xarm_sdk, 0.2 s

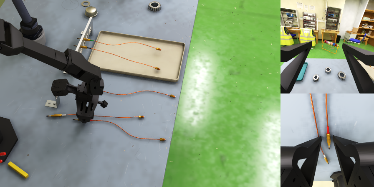R 325 -289 14, -21 -4 -98, 25 -97 -2, 24. L 264 476 270, 100 2 0, 2 -100 4, 66. Camera 757 -1155 1169, -19 65 -74, 95 30 2
right.set_servo_cartesian([324.6, -289.3, 14.1, -179.0, 12.3, 14.4])
right.set_gripper_position(315)
left.set_servo_cartesian([263.7, 476.3, 269.9, 87.6, -87.4, 93.4])
left.set_gripper_position(850)

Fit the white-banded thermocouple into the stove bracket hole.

right.set_gripper_position(324)
left.set_servo_cartesian([263.7, 476.1, 270.1, 87.0, -87.4, 93.9])
